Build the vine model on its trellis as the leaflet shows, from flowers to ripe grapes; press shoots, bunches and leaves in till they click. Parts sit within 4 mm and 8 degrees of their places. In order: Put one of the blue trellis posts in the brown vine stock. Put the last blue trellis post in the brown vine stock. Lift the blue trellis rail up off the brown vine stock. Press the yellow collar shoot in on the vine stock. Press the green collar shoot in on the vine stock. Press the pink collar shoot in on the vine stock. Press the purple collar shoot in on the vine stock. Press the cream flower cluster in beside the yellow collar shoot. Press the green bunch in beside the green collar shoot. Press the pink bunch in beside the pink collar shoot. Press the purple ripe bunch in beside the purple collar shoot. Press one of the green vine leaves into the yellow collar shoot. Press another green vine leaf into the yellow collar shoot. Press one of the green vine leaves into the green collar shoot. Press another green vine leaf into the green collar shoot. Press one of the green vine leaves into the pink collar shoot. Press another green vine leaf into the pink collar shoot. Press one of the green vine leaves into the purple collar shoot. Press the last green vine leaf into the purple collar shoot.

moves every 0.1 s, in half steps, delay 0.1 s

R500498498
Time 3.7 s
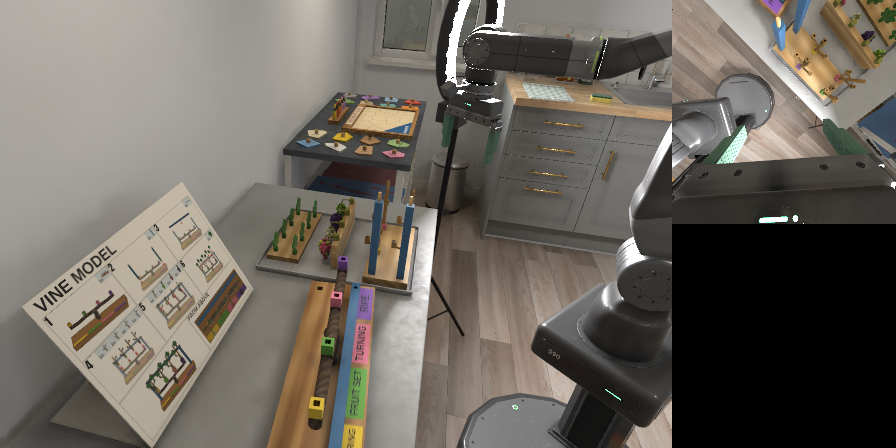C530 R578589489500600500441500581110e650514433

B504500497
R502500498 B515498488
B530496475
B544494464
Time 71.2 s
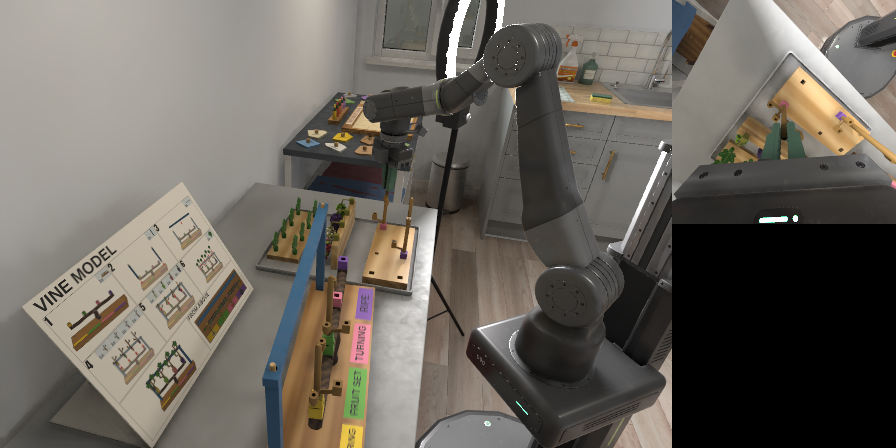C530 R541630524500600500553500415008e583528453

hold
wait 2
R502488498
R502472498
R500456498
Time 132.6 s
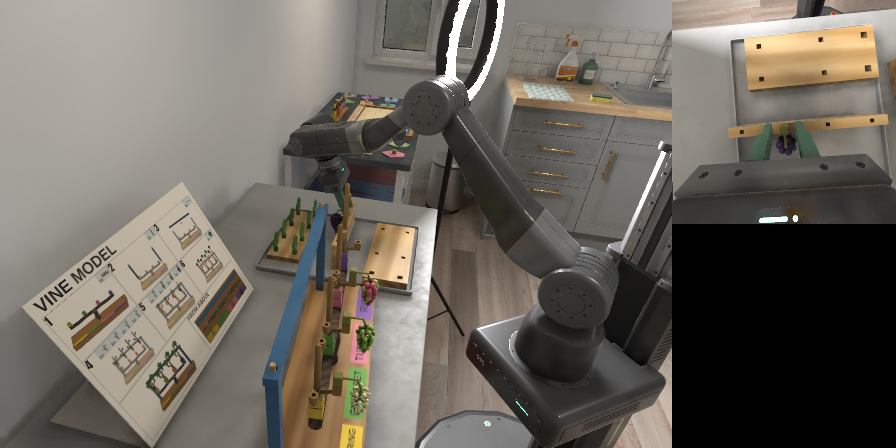C530 R515646520537593491477500403032e551554463

R502504500
hold
R502498498500500500468
hold
hold
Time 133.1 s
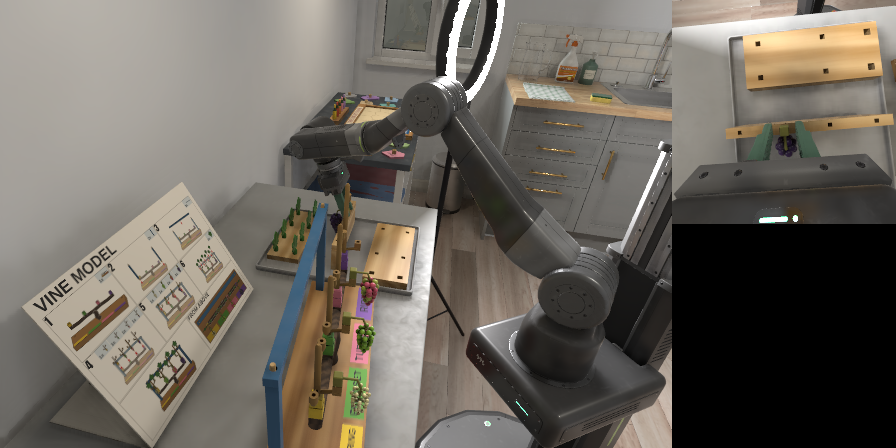C530 R515647520537593491477500403032e551555463

hold
hold
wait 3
R502486500
R502470500
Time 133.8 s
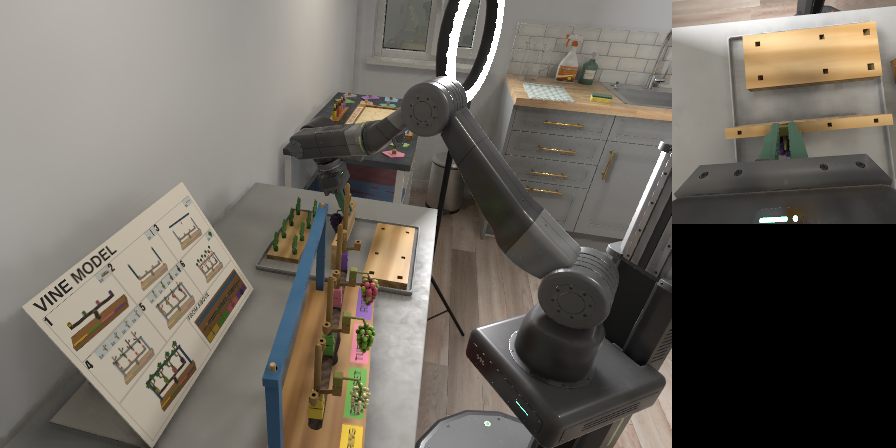C530 R515647520537593491477500403012e551555463

R503448495500498500500
R505434491498492502500
R505434479493478507500
R509446466487464510500
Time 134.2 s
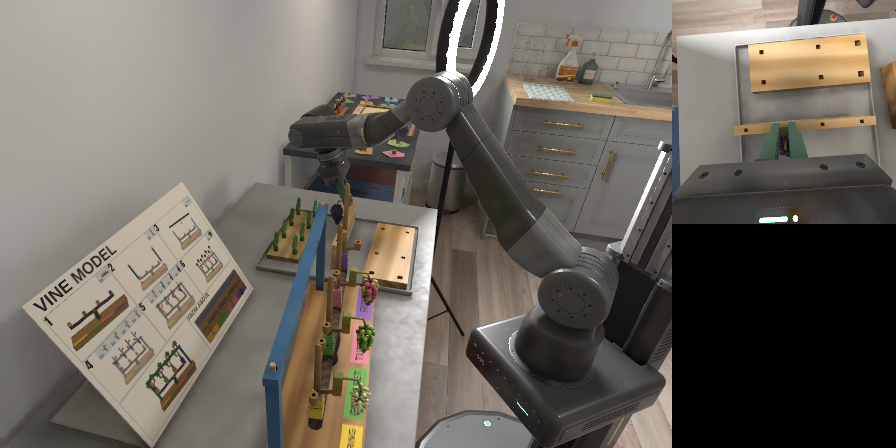C530 R515636519536593492481498402012e555548459

R510456452484448515500
R513462441481436519500
R512464437481432521500
R512464437483430521500
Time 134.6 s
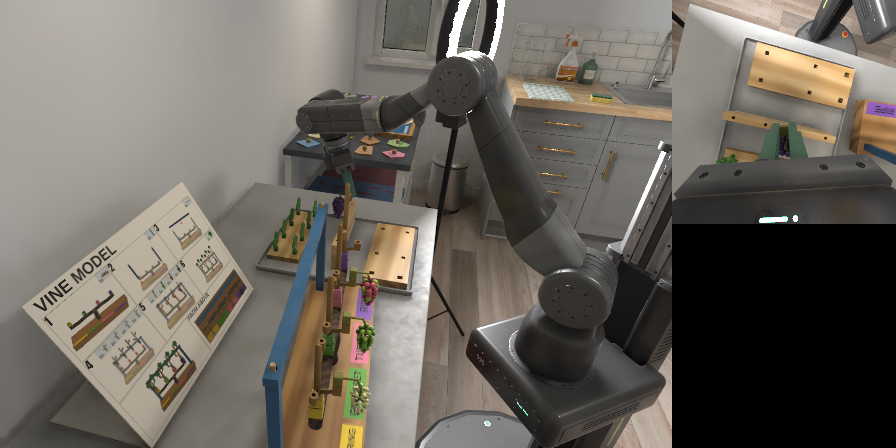C530 R517627509528596493523487404012e564536450

R512464437487430520500
R514464439489430520500
R512464437489428518500
R512466437491428518500
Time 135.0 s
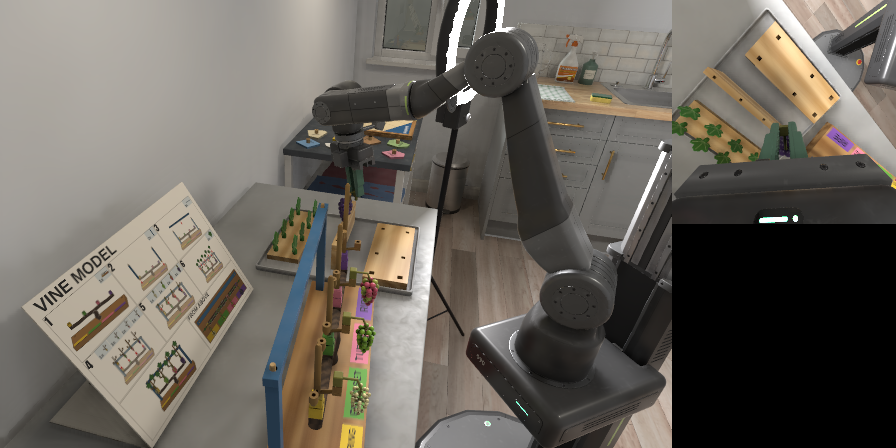C530 R520620496516599496570486430012e575526439

R512470437495428517500
R512472437497428519500
R512476437497428519500
R512480439499428516500
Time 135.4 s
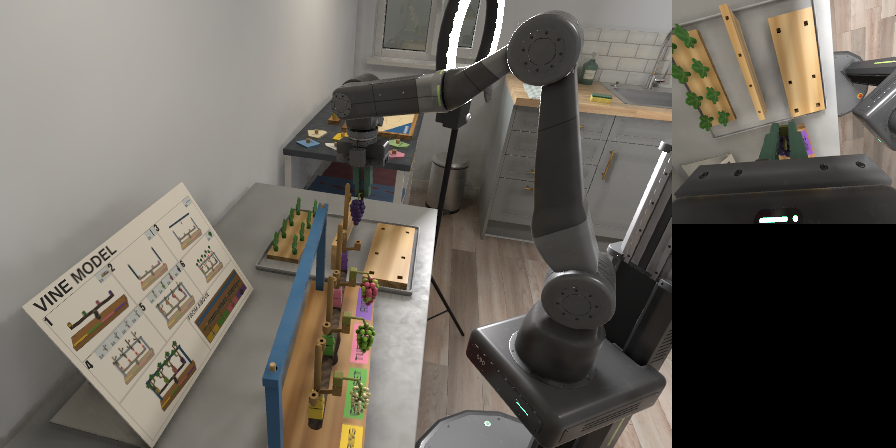C530 R522614482504600498597495476012e588519429

R512484437503426516500
R512486437505426515500
R514488437507428515500
R512490437509428517500
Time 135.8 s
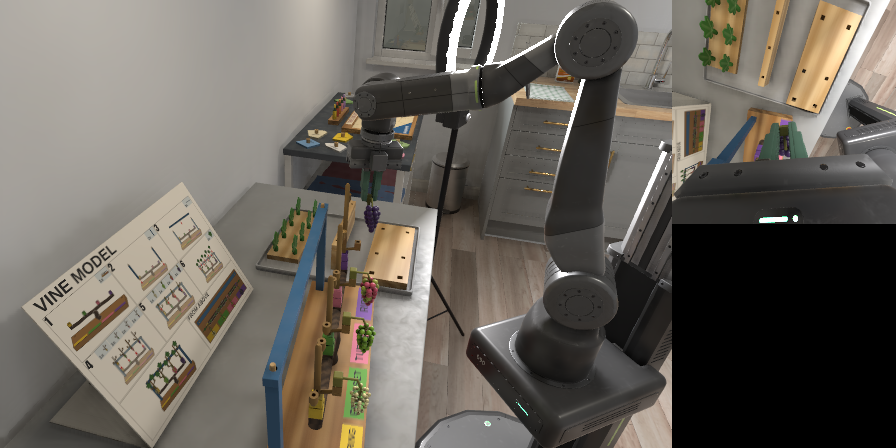C530 R524611469493600500595506530012e600516420

R512492437511428516500
R512494437512428514500
R512494437514428514500
R512494437516430514500
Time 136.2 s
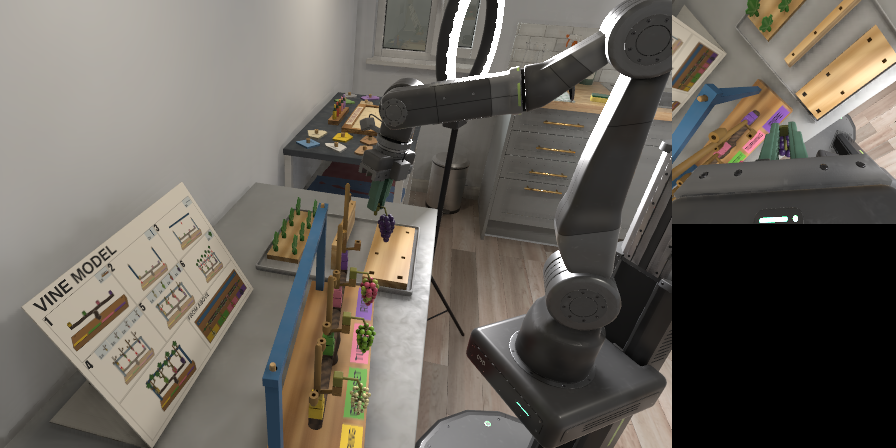C530 R526609456482598502566511575012e613514414

R511494442518434513500
R508496448516442512500
R496500460513454508500
R477504473511466506500
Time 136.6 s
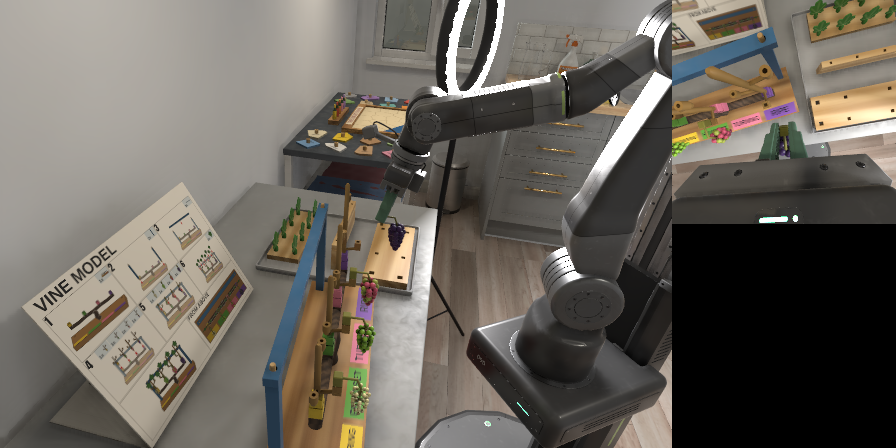C530 R528608444472596503524504597012e623514412

R456514489507480503500
R443522499502492502500
R452524504
R474522502
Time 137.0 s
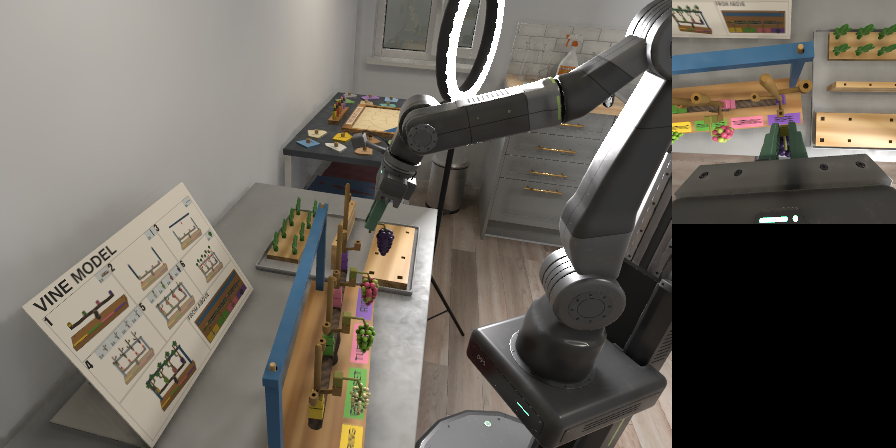C530 R519612443470595504512500599012e613514413

R492512501
hold
hold
R501500494
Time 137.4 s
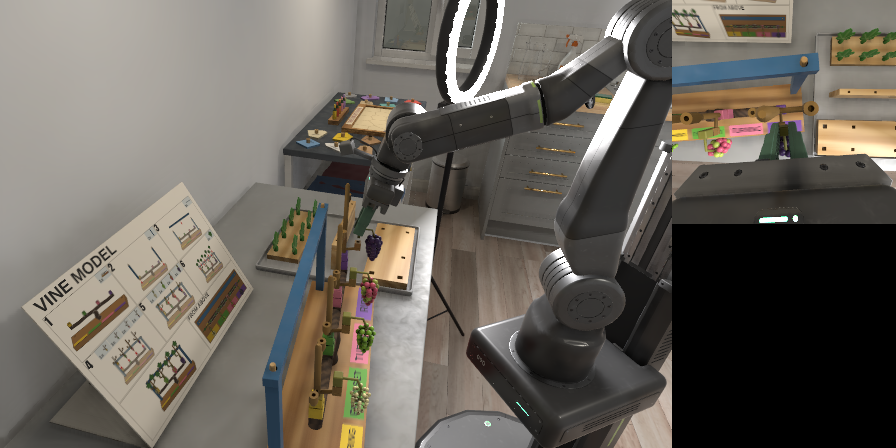C530 R517614443469595504512500599012e611514414

R498502490
R498504490
R501504496
R502504500
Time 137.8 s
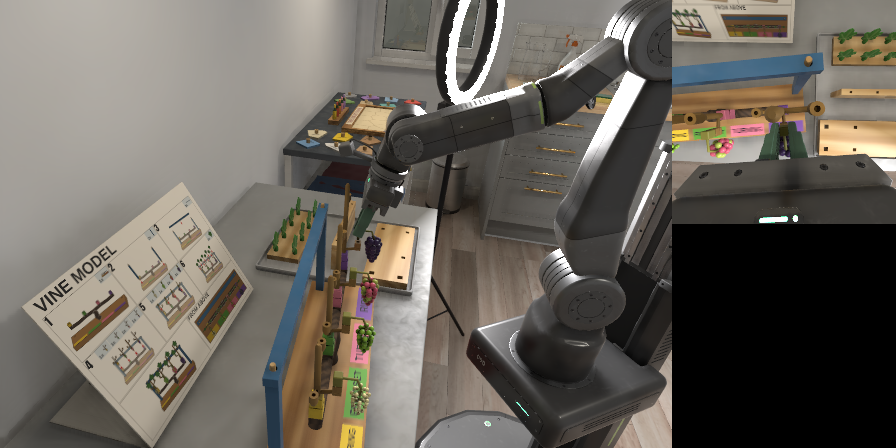C530 R516615441469595504512500599012e611514414

R502506500
R500508500
R500508500
hold
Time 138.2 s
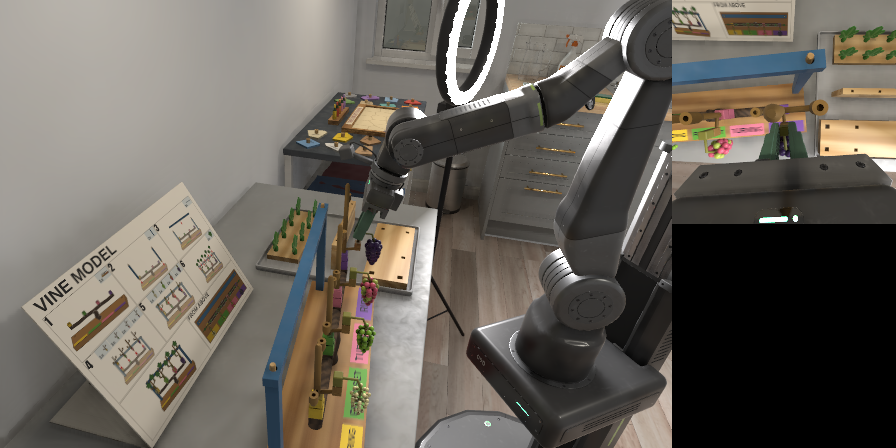C530 R516616442469595504512500599012e610514414

hold
hold
R502508498
R502516498
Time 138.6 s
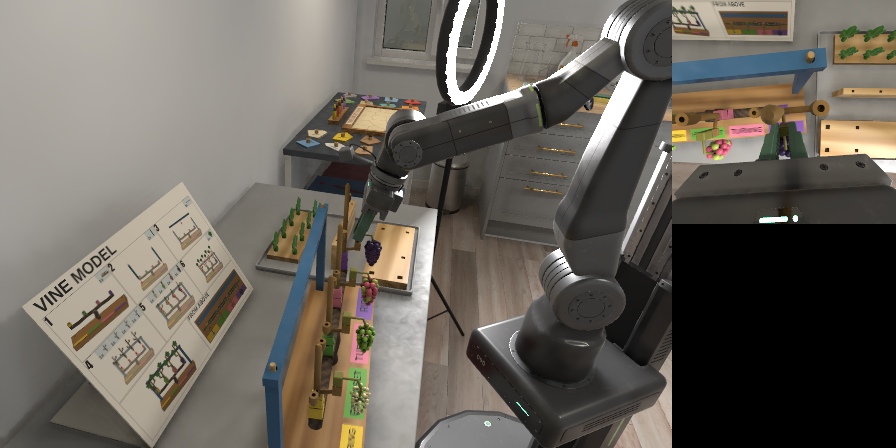C530 R516617442469595504512500599012e609514414

hold
R502506500
hold
hold
R502500500
R502498500
R502496500
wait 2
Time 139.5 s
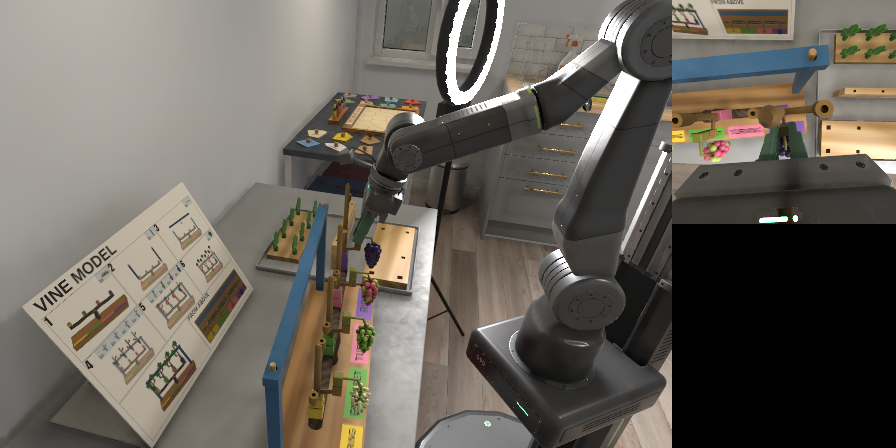C530 R516618442469595504512500599012e609514414

R502500498
R502504498500500500520
hold
hold
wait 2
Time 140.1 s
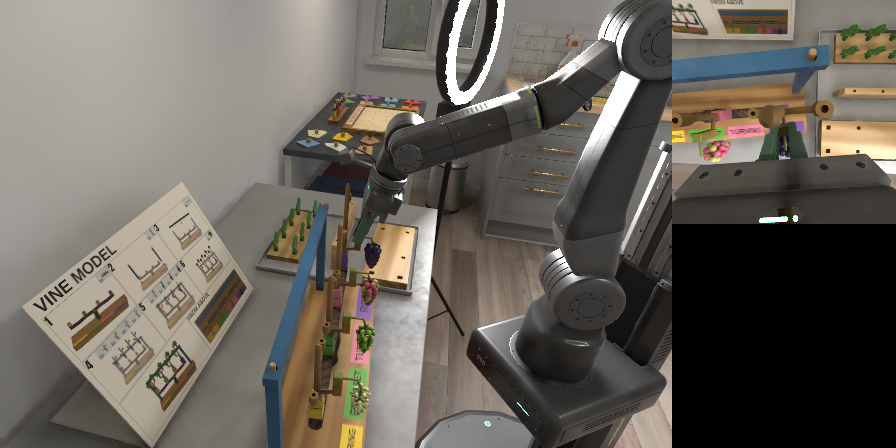C530 R516619442469595504512500599017e609514414

hold
hold
hold
R506486499
R516470499
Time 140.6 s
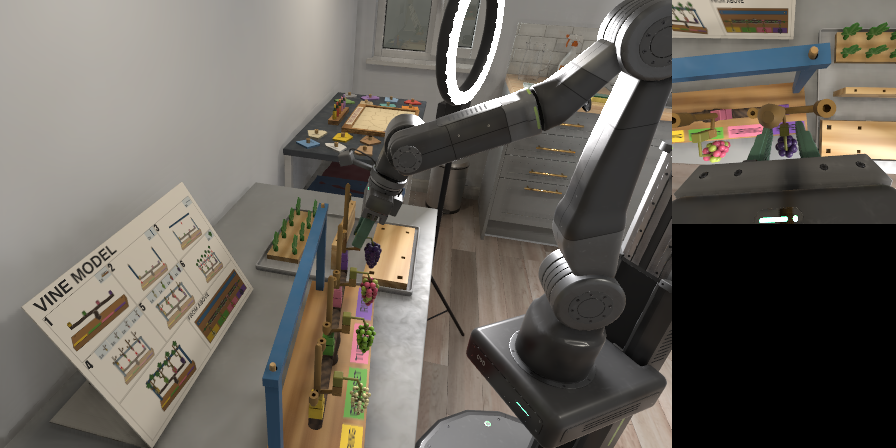C530 R517618441469595504512500599032e609514414

R538454496
R554448497500502500500
R552454508498508498500
R535470527493518497490
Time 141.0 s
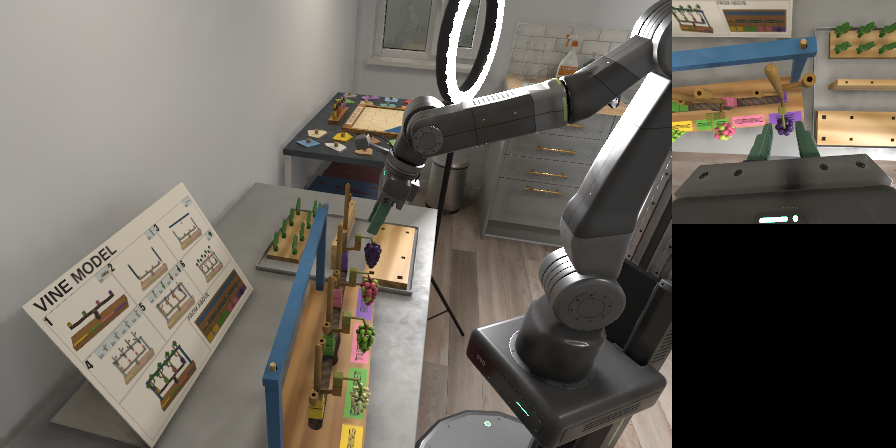C530 R525609441469595504513500599032e620514412

R505488554489534494500
R478502578484550490500
R458518592482562489500
R449528595484568488500
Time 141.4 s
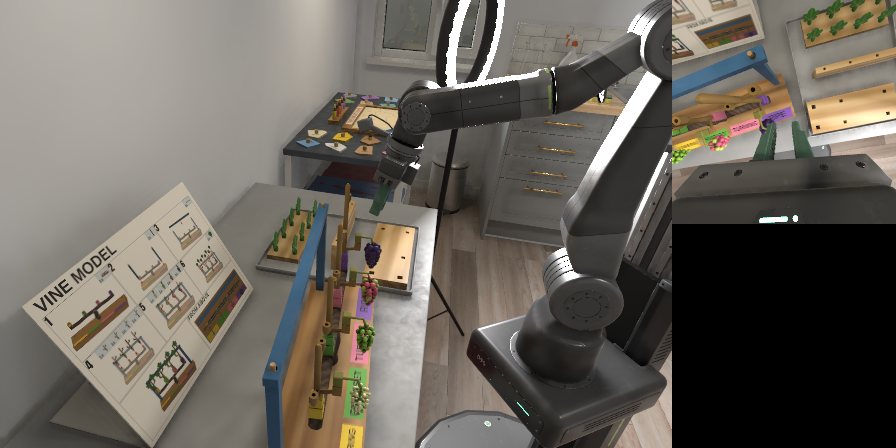C530 R523608457476597502547509588022e612514415

R438538589484570488500
R428546581486570488500
R420556572488572488500
R414562567490572489500
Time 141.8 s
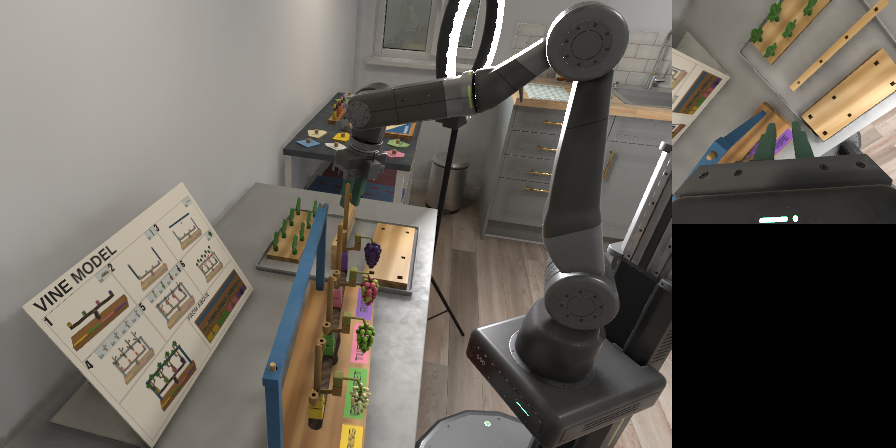C530 R510616473485599501581512557022e592517424

R411566563492570489500
R410566559494570489500
R416562554496566488500
R425558549496560490500
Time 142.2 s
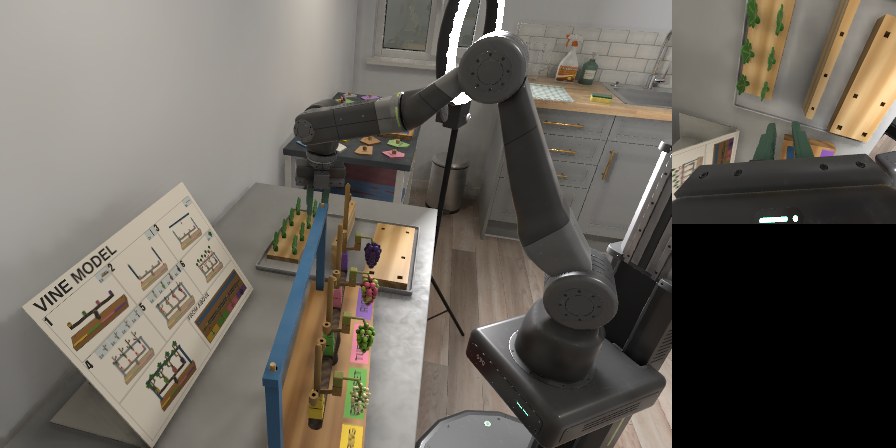C530 R489632488496600500600504502022e560535439

R445560537499544494500
R465558524500528498500
R485544508500514500500
R496530503
